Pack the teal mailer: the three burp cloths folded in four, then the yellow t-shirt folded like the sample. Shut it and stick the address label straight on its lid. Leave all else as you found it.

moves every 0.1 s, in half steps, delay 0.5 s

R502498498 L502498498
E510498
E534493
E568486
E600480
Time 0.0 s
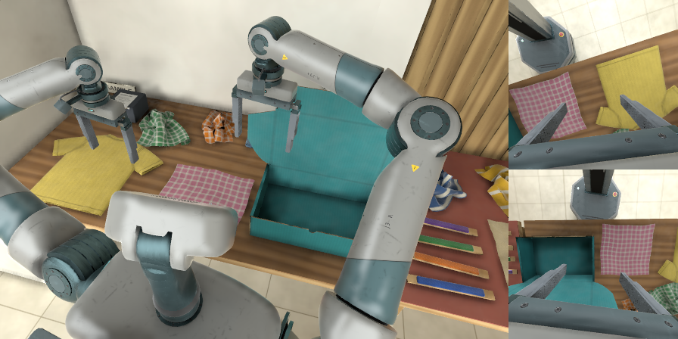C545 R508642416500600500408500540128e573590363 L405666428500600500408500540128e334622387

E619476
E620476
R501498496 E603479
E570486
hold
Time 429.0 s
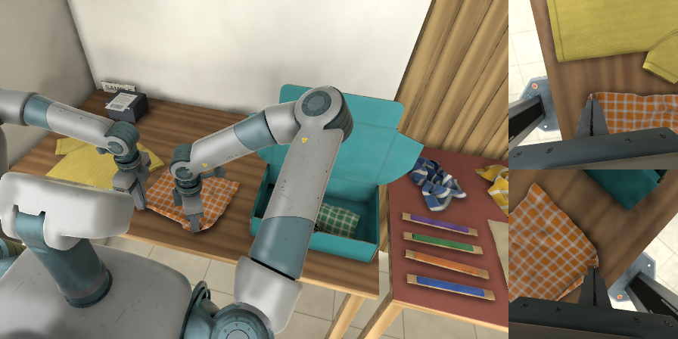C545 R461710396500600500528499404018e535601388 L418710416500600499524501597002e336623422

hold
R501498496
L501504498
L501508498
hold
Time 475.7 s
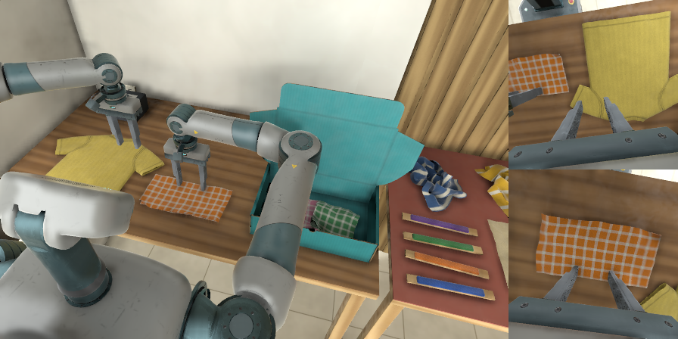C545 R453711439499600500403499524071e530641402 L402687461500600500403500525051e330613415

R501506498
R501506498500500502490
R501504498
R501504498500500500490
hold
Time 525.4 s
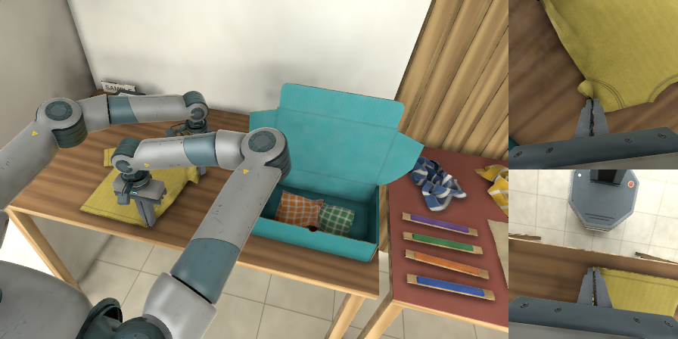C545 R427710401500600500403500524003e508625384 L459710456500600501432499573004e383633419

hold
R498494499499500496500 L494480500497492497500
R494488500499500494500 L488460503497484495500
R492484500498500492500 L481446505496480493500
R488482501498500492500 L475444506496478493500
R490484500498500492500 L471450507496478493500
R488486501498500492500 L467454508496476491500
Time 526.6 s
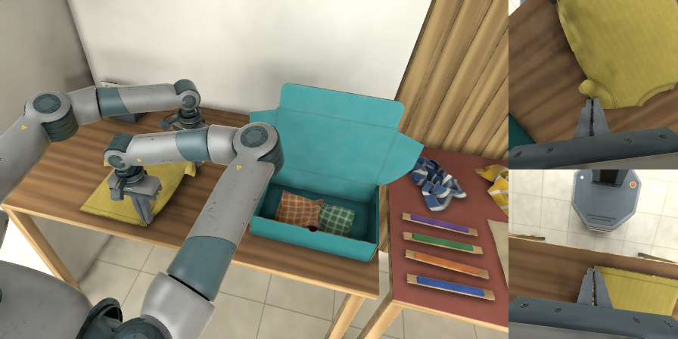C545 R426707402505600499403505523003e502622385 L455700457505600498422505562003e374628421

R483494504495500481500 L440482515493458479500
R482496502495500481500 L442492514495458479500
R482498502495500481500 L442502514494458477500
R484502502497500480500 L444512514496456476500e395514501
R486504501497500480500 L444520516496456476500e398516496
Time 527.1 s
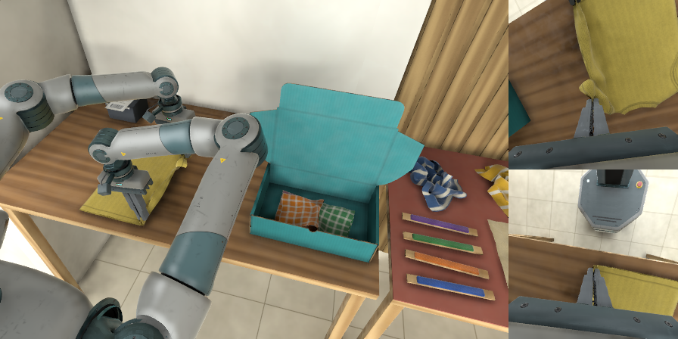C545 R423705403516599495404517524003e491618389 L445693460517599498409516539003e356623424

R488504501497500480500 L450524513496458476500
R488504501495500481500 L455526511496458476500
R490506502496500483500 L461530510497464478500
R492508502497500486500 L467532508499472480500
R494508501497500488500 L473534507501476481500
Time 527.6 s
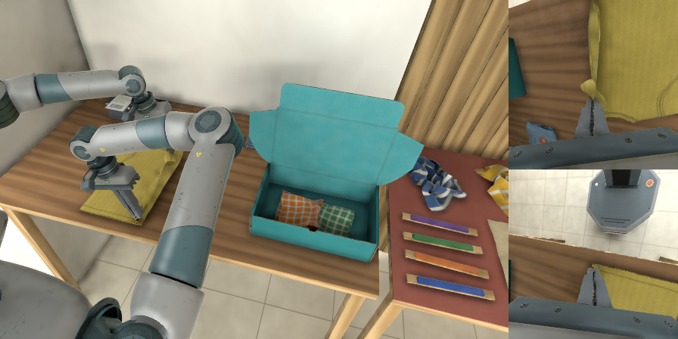C545 R419705404530595492408531523003e477618392 L433693464533595502406532508003e333625424

R494508501497500488500 L477536506501478481500
R496510499497500488500 L481538505501478481500
R496510499497500488500 L484538504502480483500
L490528500501486487500
hold
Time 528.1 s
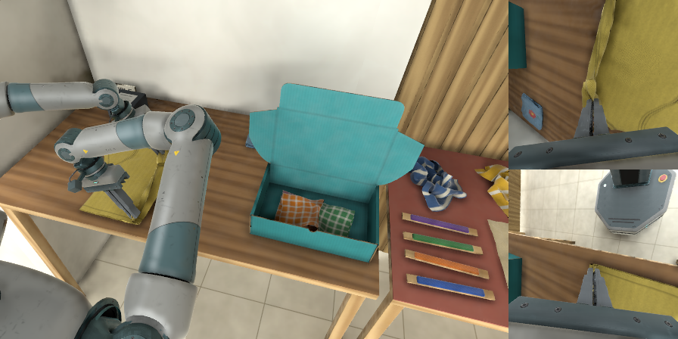C545 R416706405542590489412543522003e466619394 L424700467546588510413547483003e316630423

hold
hold
hold
hold
hold
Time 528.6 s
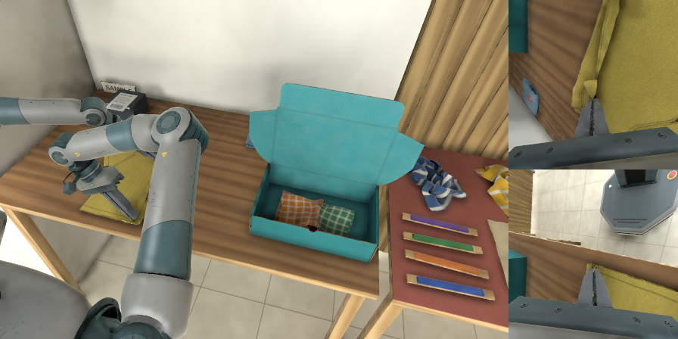C545 R415708405548587487416550521003e461621395 L420707468554582518423557473003e308635421

hold
R503500497 L503498497
hold
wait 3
R501498498502500500510 L505496497502500500500
R501496498501498498509 L509494496502500501500
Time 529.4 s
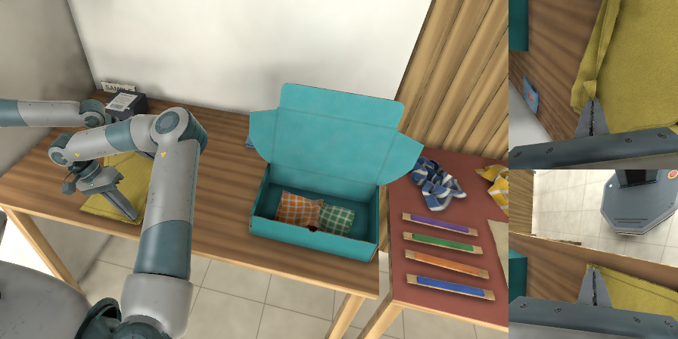C545 R415709405548587487416550521003e461621395 L420708468554582518423557472003e308635421

L513492493e513490503
R501494498 L515492492502500501500e513490503
R498490499499500496500 L517494492e516494504
R490484500499500494500 L518496491e518498506
R482478502498500490500 L518498491
R476476504497500488500 L517498494
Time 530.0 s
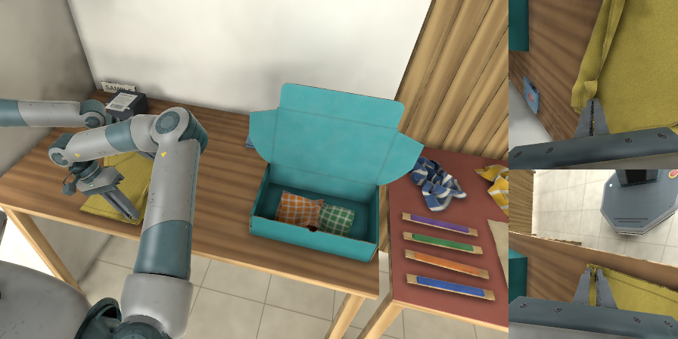C545 R416708405549586488416550521012e460621395 L421707468554582519423557473003e309634421

R472478505498500490500
R470480503498500492500 L507500496
R470482505500500494500e453500495
R468482506501500496504e457498494
R466480504503500505500e476490494 L503500497
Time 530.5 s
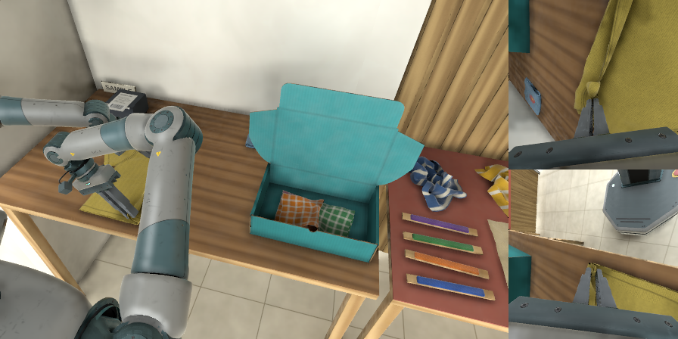C545 R414706406552584487418554520012e455620395 L424707466554582519422557473003e312633422

R464478505505500519504
R460476504507500529500
R459474502508500531500
R469480499505500521500 L501498498
hold
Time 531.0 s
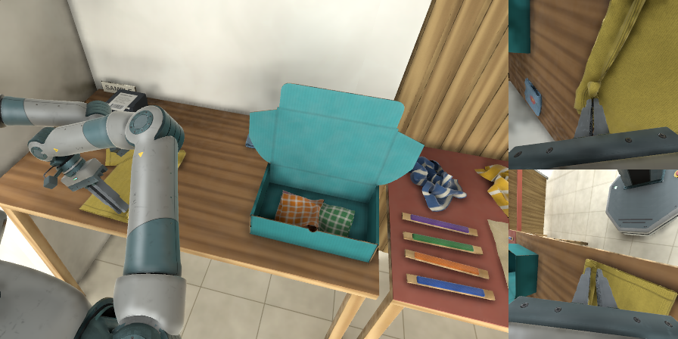C545 R407702407557581486421558519016e446619393 L425707466554582519423557473003e312633422

hold
hold
hold
hold
hold
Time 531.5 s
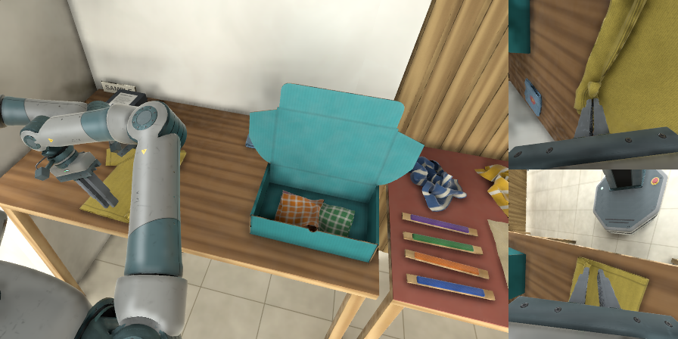C545 R399698408542590490413544521020e450616393 L426707466554582520422557473003e312633422

R498498499501500506503 L501498498500500500510
R494496500503500512506 L501498498500502500508
R490496500504500516500
R488496501504500516503 L501496496
R482496502504500516500 L495492495499500496500
R479496505504500516503 L488486493500500494500
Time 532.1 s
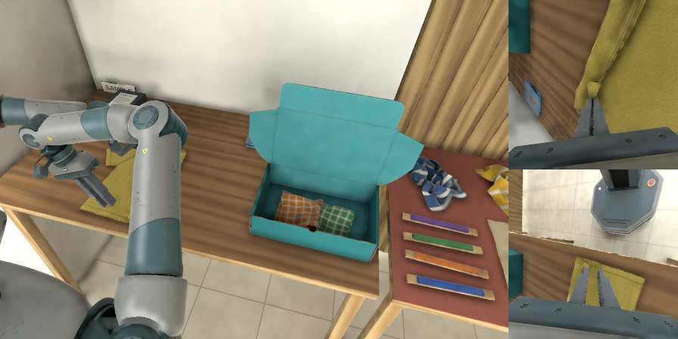C545 R399698408541591490412542522024e451616393 L426707466554582519423557473012e312633422

R475498506504500517500 L479480491502500491500
R471498507504500517500 L472476488502500491500
R468500506505500519503 L468476487502500493500
R468500506505500519506 L466478486503500495500
R467502508505500521500 L464480486503500495500
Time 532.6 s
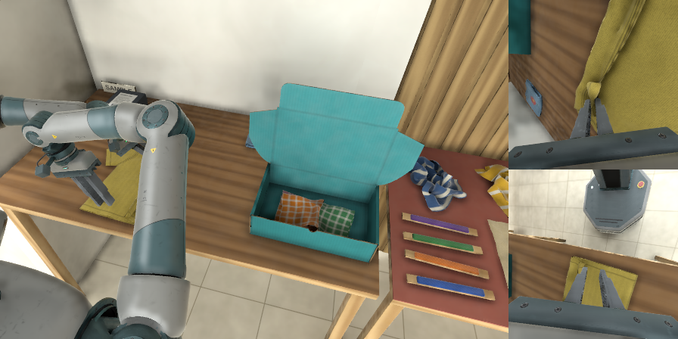C545 R395697409531595493408532523032e455616393 L425707466555581519423558474011e311634422

R465500509505500521503 L462482487501500498504
R463502509505500519500 L457480486496500509500e483478488
R463502509504500517503 L455476484492500525504e507458494
R465502509504500516500 L452472487488500536500e527444500
R469500508504500516500 L447474493486500543506
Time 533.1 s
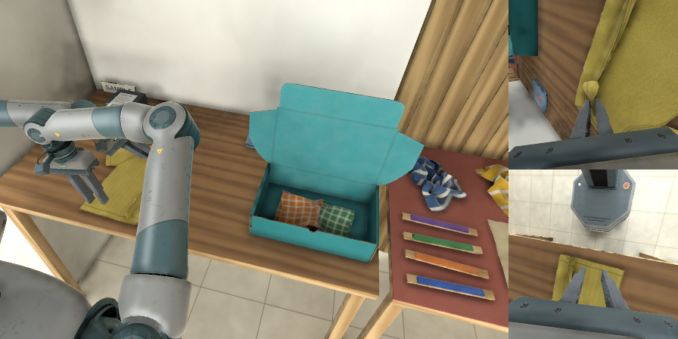C545 R388697411516599496404517523041e458617394 L417702463560578521427563475011e301634418

R475500506503502512500 L441480502485500541500
R483500506 L436486510485500539506
R489502505501502504500 L430490517486500536500
R490502502501502504500 L424492525488500536506
R492502502501504504500 L418492535489500538500e537480507
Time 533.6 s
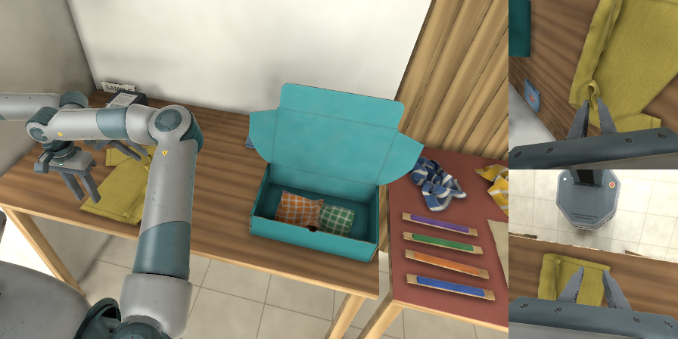C545 R381698413506600499403506524044e459620394 L408698462546587516417549472026e300626416

R494500501 L416494542489500538506e542484510
R496500501501504504500 L409494549488500536500e547488513
L410496551490500533500e545494514
R500502498 L434496539494500524500
hold
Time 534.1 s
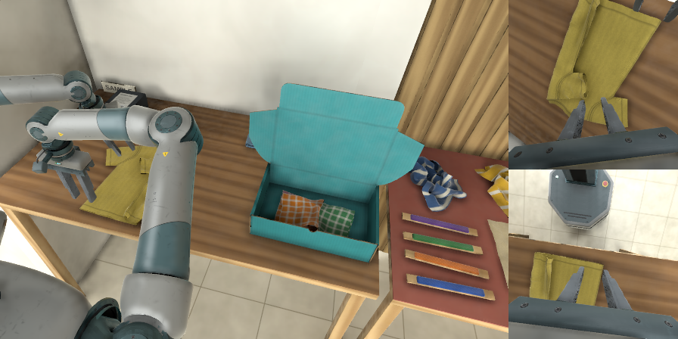C545 R378699414501600499403501526044e459621395 L391696467519598506407520468044e307620417

L489498505500500506500
hold
hold
hold
R504508501 L509516502500504500500
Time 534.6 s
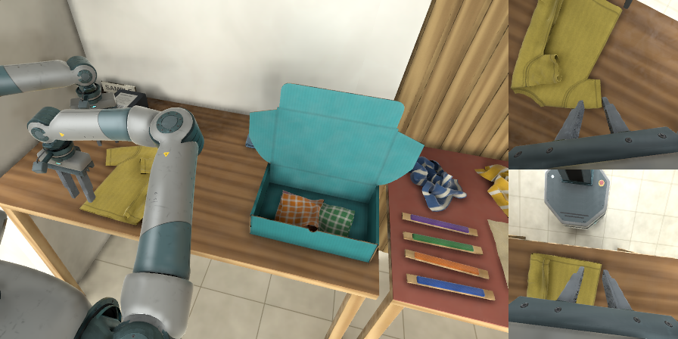C545 R377699415500600500404500527044e459622395 L377695475501600500405501468044e313618419

R507518502502502500500 L513532503500510500500
R507528504e503514503 L516548504500514500500
R507534504502504500500e501516504 L513552503502514501500
R504538501e499518504 L508552500
R502540500 L504550499
R501530498 L502534500
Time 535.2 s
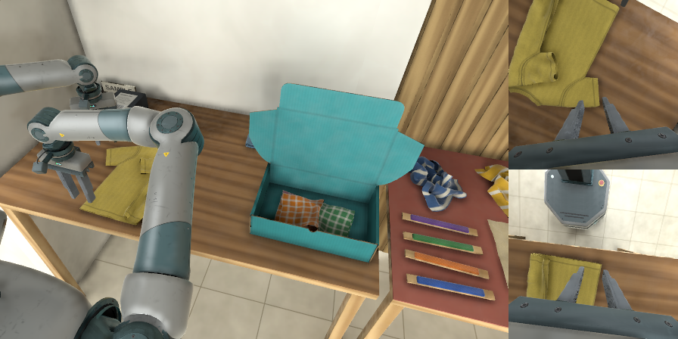C545 R377700415500600500404500527044e460623395 L377697476500600500405500469044e315619420

L501518498
hold
R501498498
hold
hold
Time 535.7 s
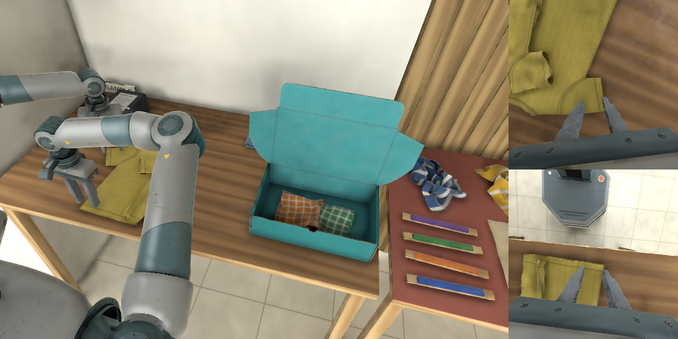C545 R378709416500600501404500529044e459626396 L379709477499600500403499475044e316625421

hold
R501500498
R501504498 L501504498
R501510498 L500510498
R501514498 L500516498
R500516498 L500516498
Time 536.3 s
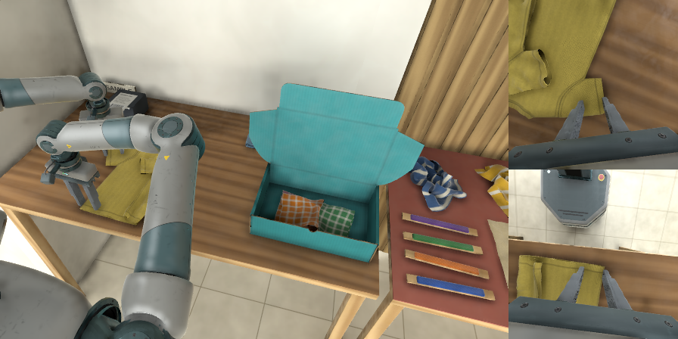C545 R378709416500600501404500529044e459626396 L379709477500600500403500475044e316625422

R500514498 L501514498
R501514498500500502493 L501512498500500500493
R503510497 L504510499
R507508496499500502490 L506508500498500500492
R509506496 L510508500
R509506496500500502492 L510508500498500500493
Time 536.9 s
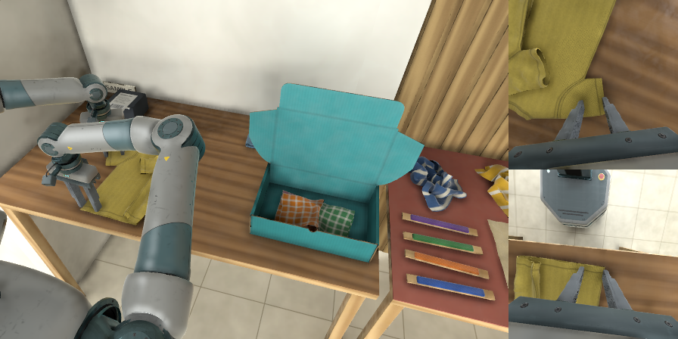C545 R378711416500600501404500529044e459627396 L379711477500600501403500475044e316626422

R511506495 L512508499
R511504495500500500493 L512506499500500500493
R513504495 L513506501
R513504495500500500492 L513506501500500498492
R517504494500500500492 L516506500500500498492
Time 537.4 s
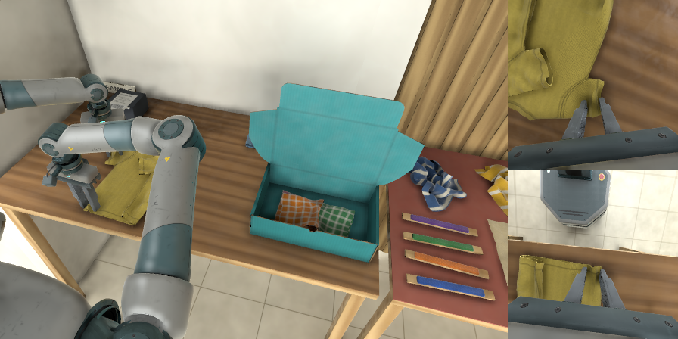C545 R379711415500600500404500529023e460628396 L380711477499600500403499475022e317627422

R519504493 L518506500
R517504494 L516506500
hold
hold
hold
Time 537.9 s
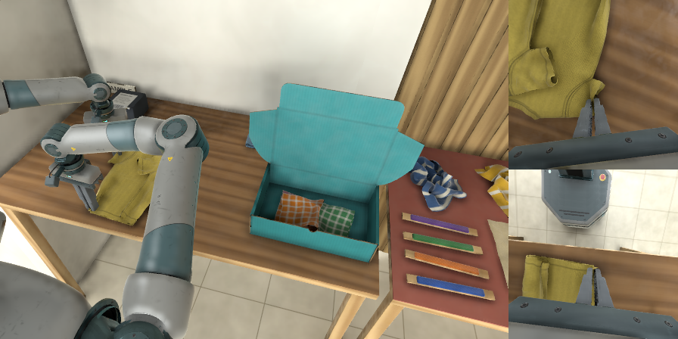C545 R381711415500600501404500529006e463627396 L382711477500600500403500475006e319627423

hold
R501500498500500500507
R503500497500500500495
hold
hold
hold
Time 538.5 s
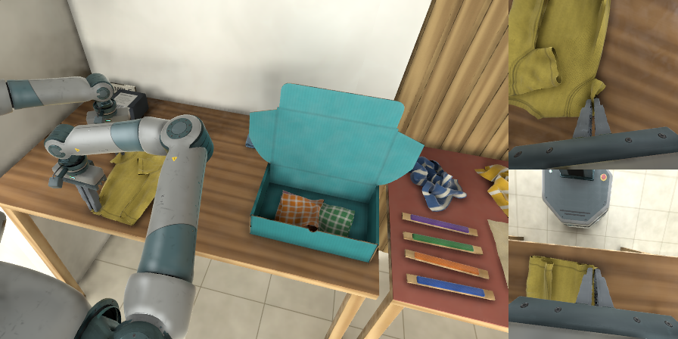C545 R383711414500600501404500529006e464627396 L384711478500600500403500475006e321627423

hold
hold
L501500498500500500507
L501500498500500500495
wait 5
R501494498500500502500 L505482497501508504500
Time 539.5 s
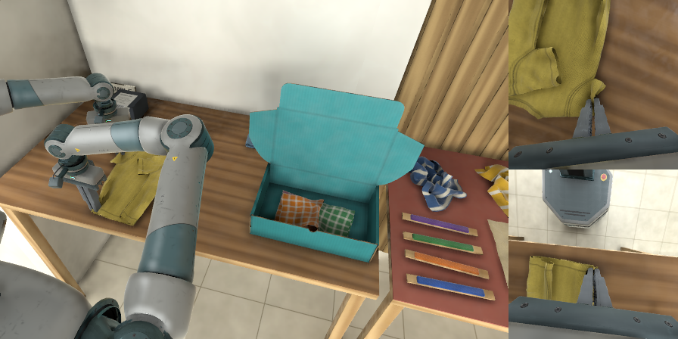C545 R383711414500600501404500529003e464627396 L384711478500600500403500475006e321627423

R503488497501500504500 L511462493501514506500
R503484497502500508500 L517446492502518508500
R503482497502500508500 L522444488502520508500
R501484496502500508500 L524450490502520508500
R501486496502500508500 L526456489502522508500
R501486498505500511500 L530460488503526512500
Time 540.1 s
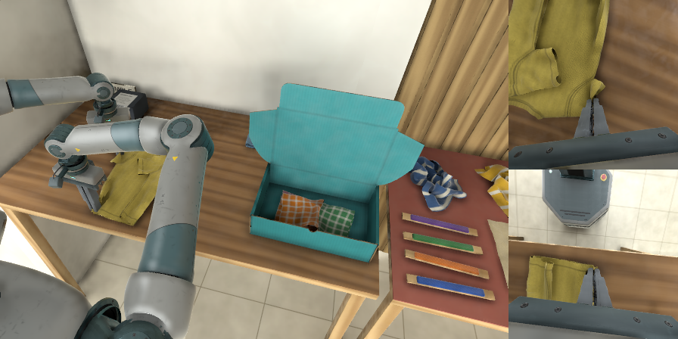C545 R383710414499600501404499529003e465627396 L384709478499600500402499478003e322626423

R506488499506500515500 L536464487504530516500e560474502
R507488496506500517500 L542466485503534520500
R509490496507500519500 L548468486503534520500
R509492496507500519500 L549476484503536520500
R509494496507500519500 L550482486505536519500
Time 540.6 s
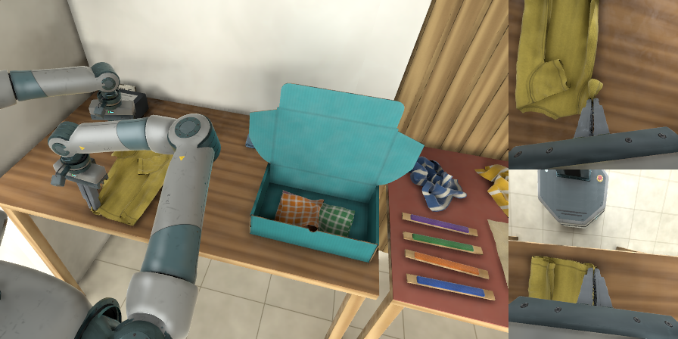C545 R383708414493600503405493529003e470626396 L389699476493600502400493494003e327621423

R511496495507500519500 L548492484507536521500
R511498495509500518500 L548500484508538523500
R513502495509500518500 L548510484508538525500
R511502495507500519500 L548516484508540525500e573502494
R511502495507500519500 L542522485508538523500e569504495
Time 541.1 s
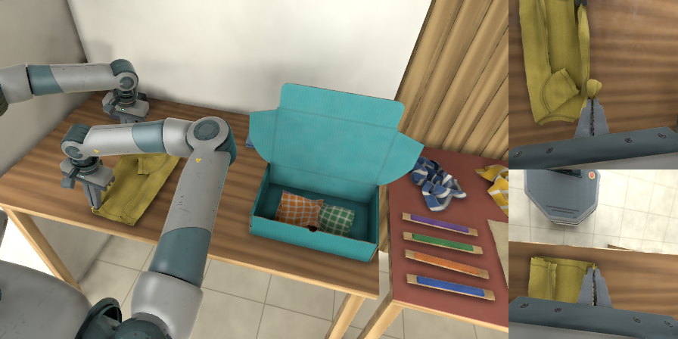C545 R385706414481598507406479528003e480627394 L399693473480598508404479518003e341616422

R511502495507500519500 L538522486508538523500
R509504494506500517500 L530524488507532521500
R507506494506500515500 L526526489509526518500
R505506495505500513500 L522528490510522516500
R505506497505500511500 L518530491510520514500
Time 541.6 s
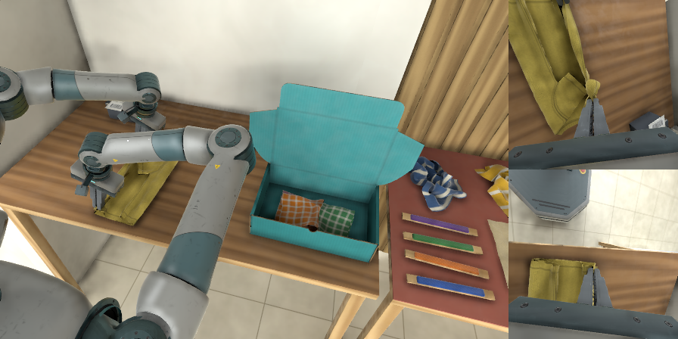C545 R387706413468594513410466527003e492631392 L408696471468592521417462542003e355615421

R505506495505500511500 L515532492510520514500
R503506495505500511500 L511532495510518514500
L509522496507514511500
R501502498 L503512497
hold
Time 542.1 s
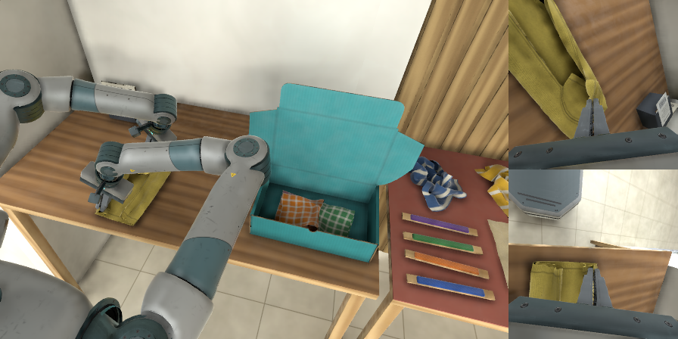C545 R389707413458589517414455525003e500637390 L414701469461586533433449554003e364616420

R500500498
hold
hold
hold
hold
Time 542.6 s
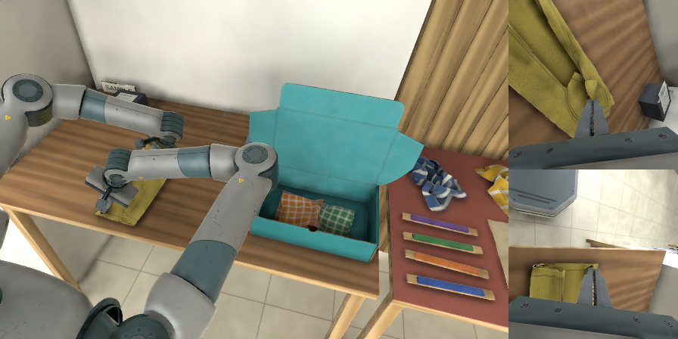C545 R390708412454587518417450524003e504640389 L416706468459582540441442557003e368618420

R498498499 L498498499
R498498500
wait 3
R499498496500500500510
R499498496500500500509 L498496500
R499496496
R500496498502498501500 L498496500500498500500
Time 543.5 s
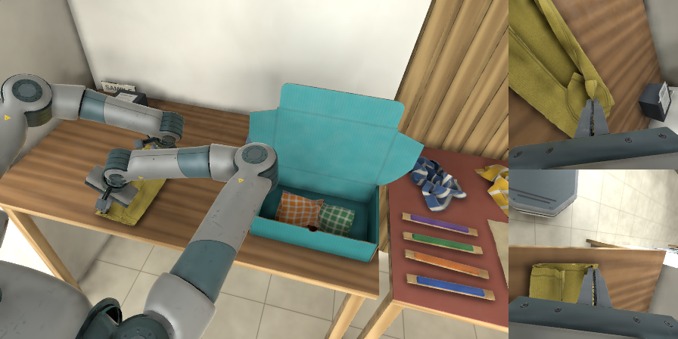C545 R389709412454587518417450524003e504640389 L416706468459582540441442557003e368618420

R503490497503498503500
R509486496504500507500e526500487
R517480494504500509500
R523478492505500511500 L500498498500500500510
R527478491504500509500 L500496498500500500505
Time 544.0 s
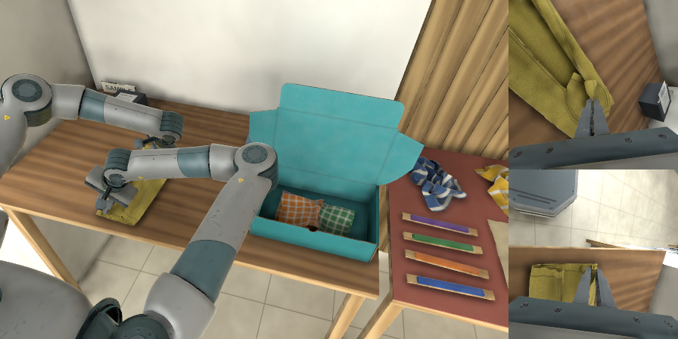C545 R389708412454587518417450524012e504640389 L415706469459582540441442557003e367618420

R528480489502500508500
R528482489501500506500 L500498498500500500497
R528484489501500506500 L500496498
R532486488500500498500 L502492493502500501509e514494497
R536486489496500493500 L508486490505500503500
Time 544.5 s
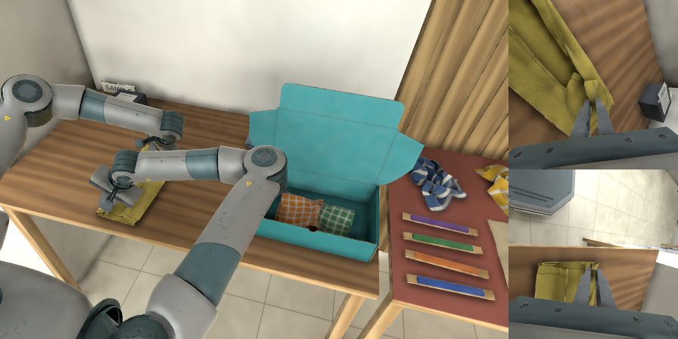C545 R393705411448583521420445522012e511640385 L416706469458582540441443556013e368619420

R536486487494500485500 L516480482505500505500
R534486487494500483507 L519478479506500507500
R528484487493500479500 L523478476506500507500
R524482488490500476505 L524478473505500505500
R517482487489500472500 L526480471505500505500
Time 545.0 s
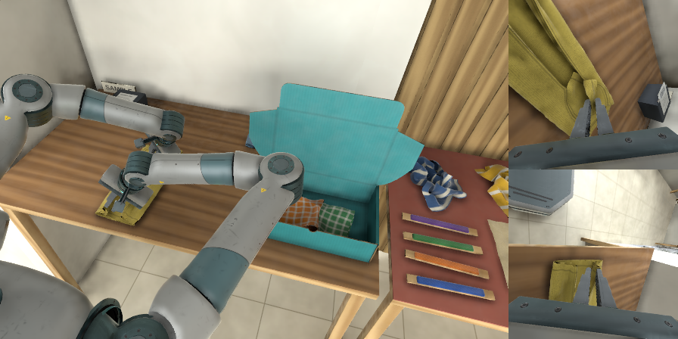C545 R400702409447582521421443522012e518638381 L416705468458581540441442556012e369617419

R512482489489500472508 L528480470503500503504
R506482490488500470500 L535478469495500495500
R499484494488500468507 L544474469486500485504
R493484496487500466500e418446525 L544472470478500477500
R491488498488500468503 L537470476477498473504
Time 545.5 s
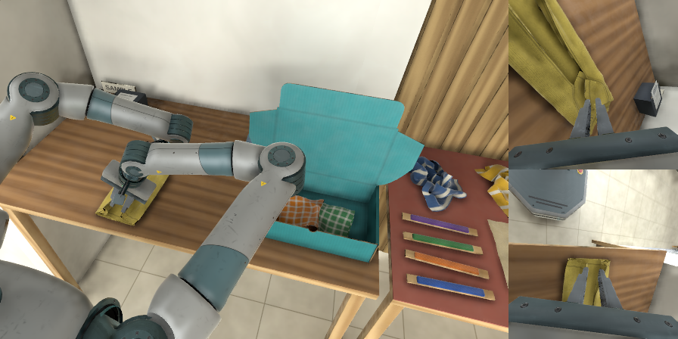C545 R406699407460590516413457525024e515629381 L421701463454578543444437554012e375615417

R491492498489500474500 L525470484479492472500e473494507
R492494500494500483503 L512468491483482473504
R492496500495500489500 L503468497485476475500
R492496502498500492500 L498468500486472477504
R492498500498500492500 L497468503486470477500
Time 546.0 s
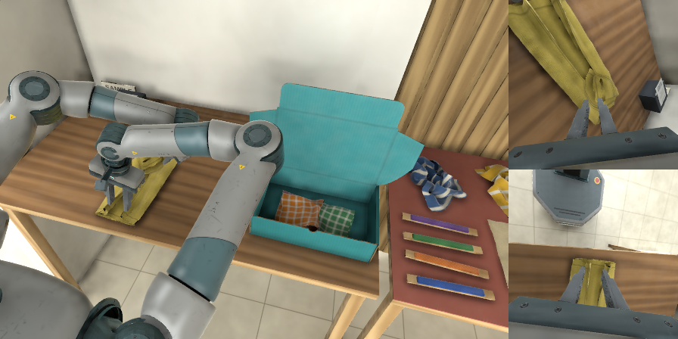C545 R406695406482598507406480528042e501618385 L430696457462586536438448559024e375613416

R490496502498500492505 L495468503485470475504
R490498500498500492500 L493468504487470474500
R490498500496500493503 L489468507487470474503
R490498500496500493500 L486468510488472476500
R490498502496500493500 L483468515486472477505
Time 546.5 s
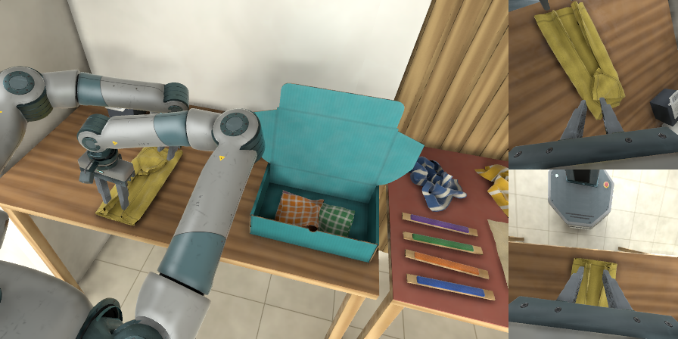C545 R405695406491600503405491529045e492615387 L431690457475595520421468552032e368612418

R488498503498500492503 L482466517485472475500
R488498503499500494500 L478468520488472476500
L483476515492480483500
R496498501500500498500
hold
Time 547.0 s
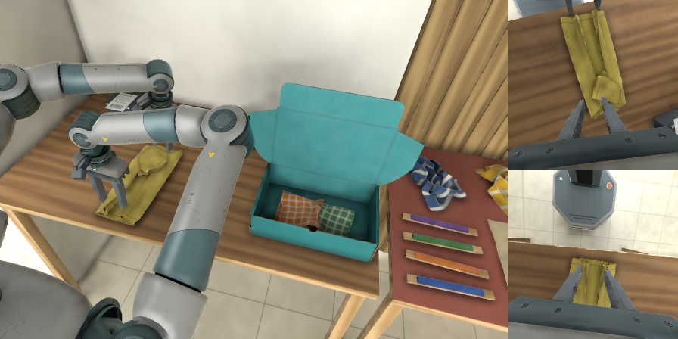C545 R403695407497600501404497529053e486614389 L429683459489599507407488536044e358612420

R501498498
L501498498500500500500
hold
hold
R507498496500512502500 L477500491501512498500e471498501
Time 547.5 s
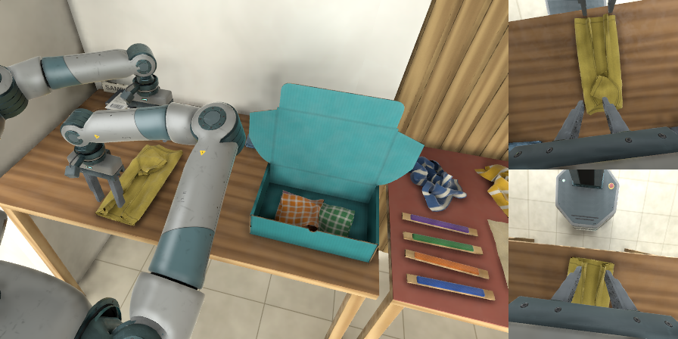C545 R401695408500600500404500529056e483614390 L426679462500600500403500524044e351613421

R517498496501524504497 L454500482501524496500e441498502
R523498494499532504500 L435500477500534494500e416500502
R523500494499534504500 L430502474500538494500
R521500493500536506500 L431506472500538494500
R521500495500536506500 L435508471500538494500
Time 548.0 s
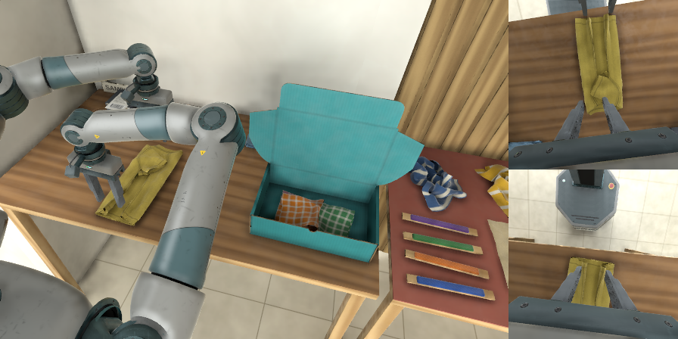C545 R401695408499600500405499532055e483614390 L425679461500600500404500527044e351613421

R521500495500536506500 L439508470500538494500
R519500493500536506500e528496489 L443510469501538496500
R519502493500536506500e528492487 L448510466501538496500
R517502494500536506497e526496489 L452512465501538496500
R517502496498534507500e524500490 L458512463500538494500
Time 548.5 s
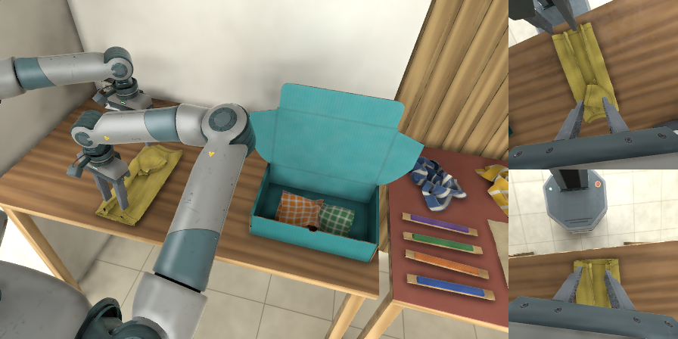C545 R406695407496600500415496553053e490613387 L412680457505600500413504549044e331614421

R514500497500534506500e522500490 L464512462499538494500
R512502497500536506500 L471512460499540494500
R512502497500536506500 L477512456500540494500
R510502498498536507500 L482514453503538495500
R508502498495538505500 L486516452505538495500e465516492
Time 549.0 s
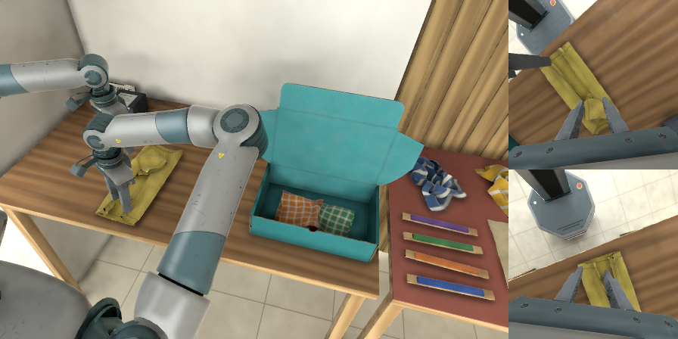C545 R409696406491600502432493573050e496611385 L401683450509600500430507571044e316617419

R507504496495538505500 L490518451505538495500e469516493
R507506496494540508497 L490520451504540493500e467518492
R507508496494538508500 L490522451504540493500
R506508499494540508500 L489522449504540493500
R506510499496540507500 L491526449504540493500
